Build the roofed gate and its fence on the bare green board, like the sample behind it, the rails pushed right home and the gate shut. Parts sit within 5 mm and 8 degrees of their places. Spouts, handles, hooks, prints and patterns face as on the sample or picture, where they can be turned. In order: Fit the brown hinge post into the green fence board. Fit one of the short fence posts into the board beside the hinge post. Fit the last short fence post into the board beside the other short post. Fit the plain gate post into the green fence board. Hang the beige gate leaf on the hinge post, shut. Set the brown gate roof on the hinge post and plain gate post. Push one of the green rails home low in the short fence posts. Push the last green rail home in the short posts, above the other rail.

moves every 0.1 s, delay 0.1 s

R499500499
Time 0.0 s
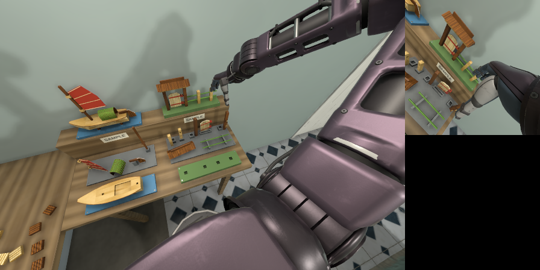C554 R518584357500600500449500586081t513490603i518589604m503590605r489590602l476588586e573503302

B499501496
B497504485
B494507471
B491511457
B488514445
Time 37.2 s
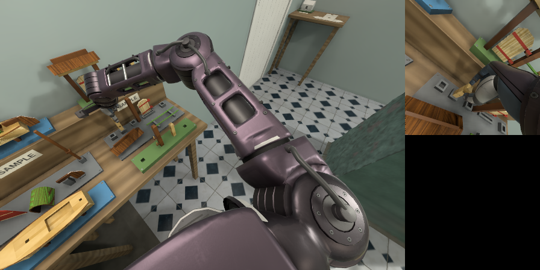C554 R414598342500600500426500567012t513522605i513557606m506536562r492534555l482533550e497536323

hold
Rt500506500i501493500
Rt500505500i501493500
Rt500503499i501496499
Rt500507497i501492497m500500498r500500499l501500498
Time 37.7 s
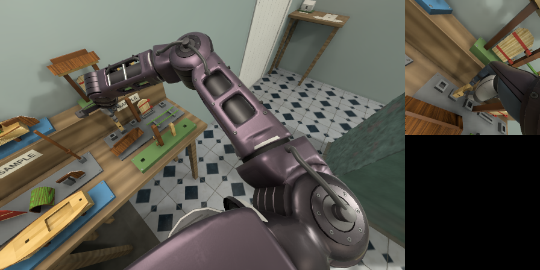C554 R414598342500600500426500567004t513527605i513551607m506536562r492534555l482533550e497536323

Rt501509497m500500497r500500497
Rt501510497i501491497
Rm500500497l501500498
Rt501509498r500500498
Rm500500497r500500498l500500498
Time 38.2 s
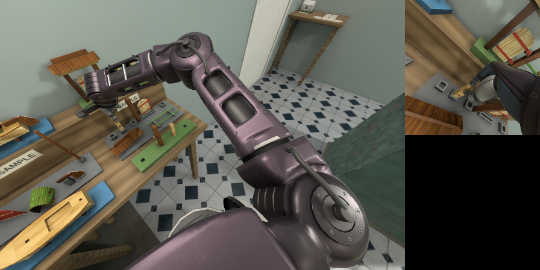C554 R414598342500600500426500567003t513528605i513550606m506536558r492534552l483533547e497536323

hold
R500497499m500500497r500500498l500500498
R501493499
R504488499500502500500
R508484499500506500500
R516484500500511500500m500501499r499501499l500501499e509482500
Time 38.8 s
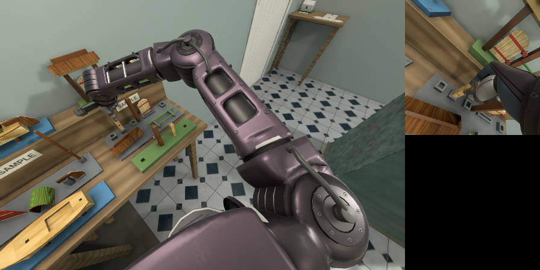C555 R415595342500600500427500568003t513528605i513550606m506537555r492534549l482533545e499534323

R522487500500515500500
R525489501500518500500
R526491501500519500500
R527491501500519500500
R527491501500518499500
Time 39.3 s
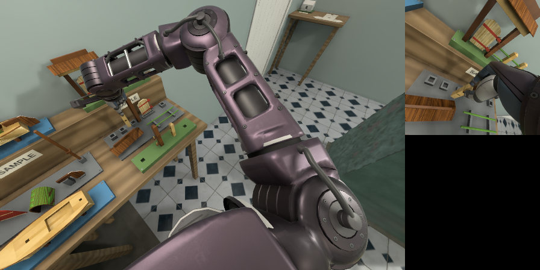C554 R427589343499600500450500587003t513528605i513550606m506538554r491535549l482534544e506526324

R527493500500518499500
R527495500500519499500e510488498
R527498500500519500500e508484495
R528499501500518499500e506482494
R528499501500518499500e505482493
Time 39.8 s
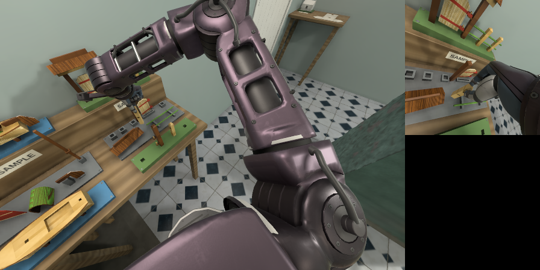C555 R442586343499600500482500598003t513528605i513550606m506538554r491535549l482534544e511518323

R528499501500519499500e505482492
R528499501500519500500e506487494
R528499501500519500500e506488495
R528500500500518499500e504487493
R527501500500518499500e501486491
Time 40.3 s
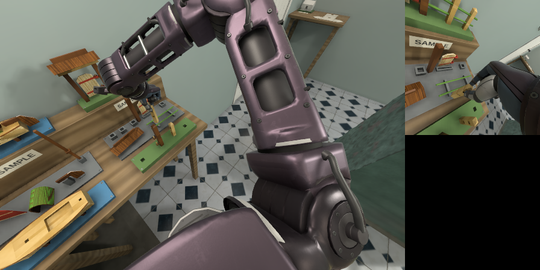C554 R457586345499600500516500599003t513528605i513550606m506538554r491535549l482534544e514510319

R527502500500519499500e501487492
R527503501500519499500e504492496
R528504501500518499500e507497500
R528504501500518500500e508499501
R526504501500518500500e505496499
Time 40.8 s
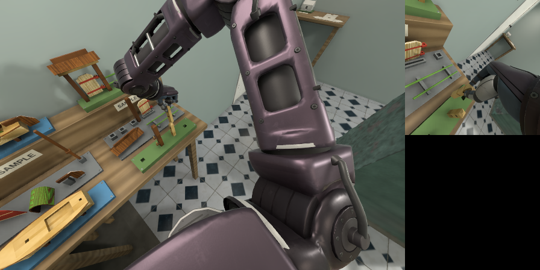C554 R472588345500600500548500588003t513528605i513550606m506538554r491535549l482534544e517507318

R524505501501517499500e501495497
R519508500501514499500e499498498
R513510500500509500500e500503501
R507510499499505500500
R502508499
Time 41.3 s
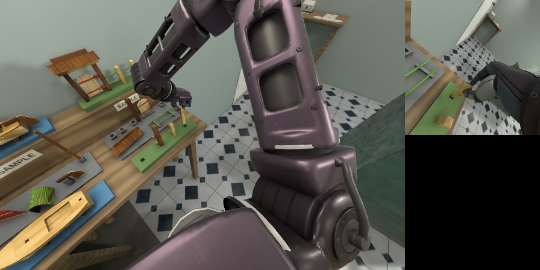C554 R482592346500600500567500574003t513528605i513550606m506538554r491535549l482534544e518506318

R499505499
R499502499
hold
hold
R499500499
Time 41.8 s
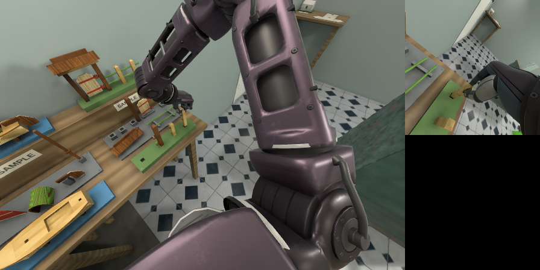C554 R482594346500600500568500573003t513528605i513550606m506538554r491535549l482534544e517507318

R499501499500499501500
R499502499
R500503499
R500503499
R499503499
R499502499
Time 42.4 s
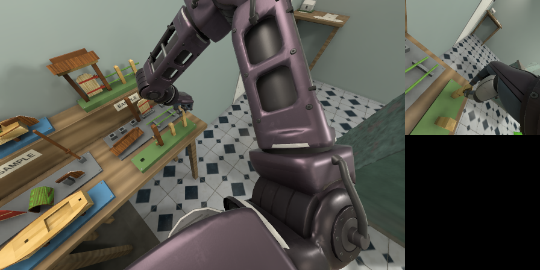C554 R482595346499600500567501574003t513528605i513550606m506538554r491535549l482534544e517508319

R500500499
R500499499t502509497r500501499l500501500
hold
hold
hold
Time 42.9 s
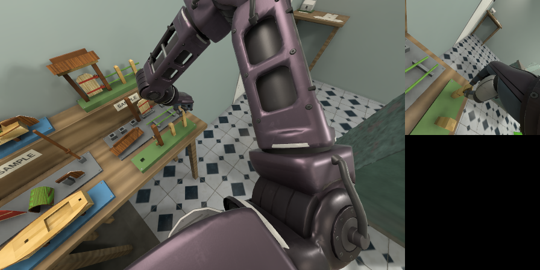C554 R482595346499600500567501574003t513528605i513550606m506538554r491536548l482534544e517508319

hold
Ri501492498
R499499499t501504499i501496499
Rt500499500i500501500
R499498499t500497500i500502500
R500497499i500503500
R500495499
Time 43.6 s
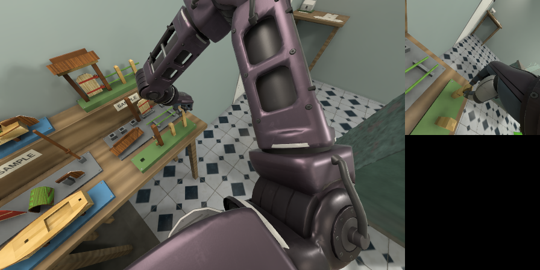C554 R482595346499600500567501574006t513526605i513552606m506538554r491536548l482535544e517508318

R500494499m500500502r500500501l500500501
R499493500m500501503r500499504l500499503
R499493500t499505500i500493500m499499508r500498507l501498506
R499492499
R500493499t500505500i501492499
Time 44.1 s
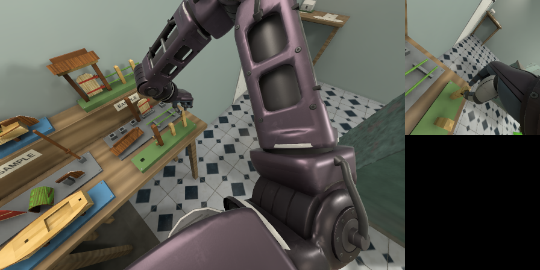C554 R482592347499600500567501574004t513527605i513551606m505537560r492534553l482533548e518506318

R500494499t500505500i501493499
Rt500505500r500500501
Rt500505500
hold
R500502499t501510496i502489496m500500499r500500499l500500499
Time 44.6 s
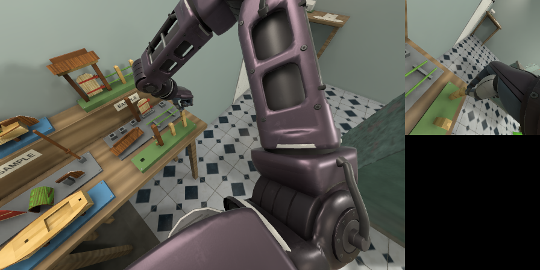C554 R482590347499600500567501574000t512533605i514544606m505537562r492534556l482533550e519506317

R500503499t501513495i502486495m500500497r500500497l500500498
R499505499t501505498i501494498l501500498
R499506499t501504499i499496499m501500497r500500497l501500498
R499509499t501505499r500501498l500501499
R500512499t503522490i503478488m500500499l500501499
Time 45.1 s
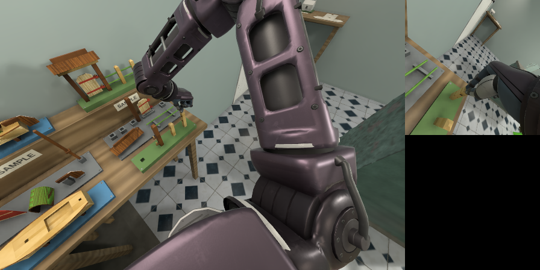C554 R482592347499600500567500574000t512534604i515542605m505537559r492534552l483533548e518507318

R500516499t503516494i503482492m500500499l500501499
R500518499t503509497i502489495
R499517500t503508498i501490496
R500516500i501490496m500500501r500500501
hold
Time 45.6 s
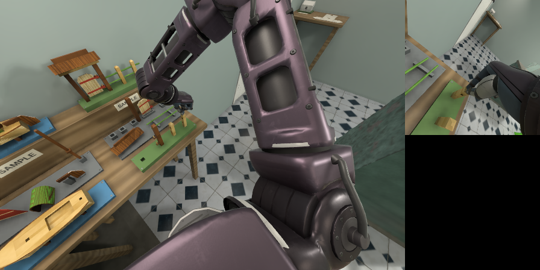C554 R481595347499600501567500574000t510535604i514543605m506537557r492534551l482534547e517509320

R500511500
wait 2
R500506500
R500502500t502506498i501492497l500500501
R499499500t501502499i501497499l500500501
R496496500t500499500i500501500l500500499
